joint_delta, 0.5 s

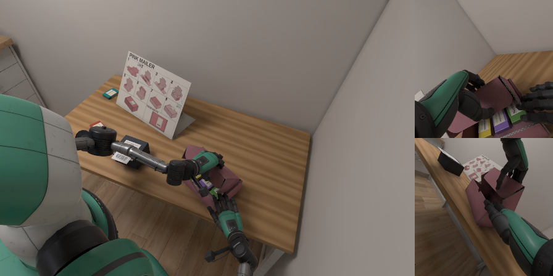R joints 9 60 -35 105 105 -30 -62, 420 -168 29, 20 33 -92, 48 79 38, 29, tips 55 104 74, 27 143 97, 4 153 102, -18 144 98, -40 123 85. L joints 51 19 -72 107 -3 -86 73, 500 -41 153, 37 -1 -93, -93 1 -37, 50, tips 15 -12 125, 21 -76 126, 4 -77 125, -13 -75 122, -27 -74 109. Torso joints 357. Base. Camera 73 -373 937, 50 45 -74, 71 -70 6

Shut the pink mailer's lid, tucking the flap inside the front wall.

R426588589516614462438499t500500500i500500501m500500500r501493506 L485507473507434510533481t500492499i500506499m500503499r500502500l500502500 B500500500
